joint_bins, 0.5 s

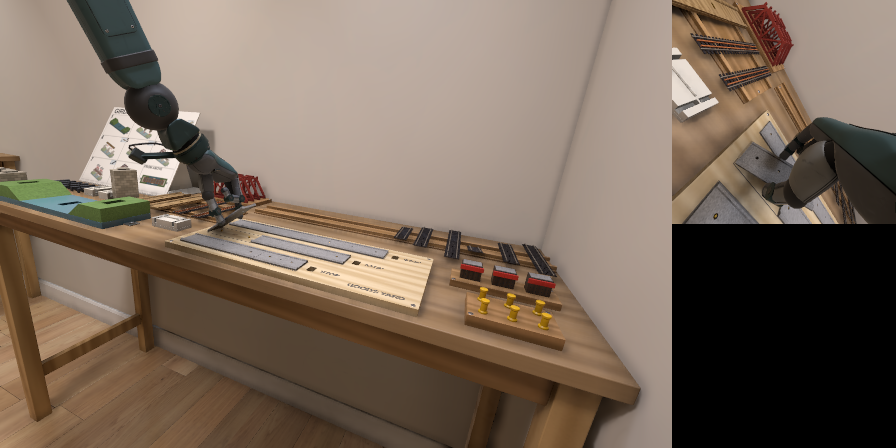R joints 63 40 116 -18 -28, 305 -497 51, -19 -25 -95, 75 -66 2, 24, tips 16 19 124, 15 73 125, 7 44 67. Torso joints 643. Base. Camera -346 -499 226, 91 -32 -27, -31 -95 8

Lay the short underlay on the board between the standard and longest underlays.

130 138 125 120 124 24 128 128 128 128 128 128 128 128 128 128 128 128 128
